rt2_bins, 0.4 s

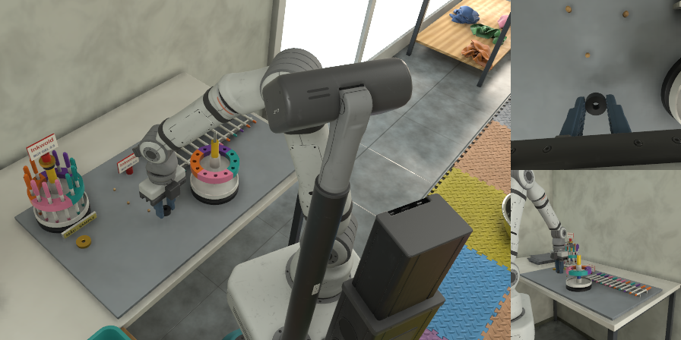R 348 298 63, 0 0 -100, 43 -90 0, 27. Base. Camera -464 499 1033, 62 -35 -70, -43 -90 6

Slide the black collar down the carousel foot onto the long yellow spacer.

0 143 93 187 128 128 128 201 128 128 128
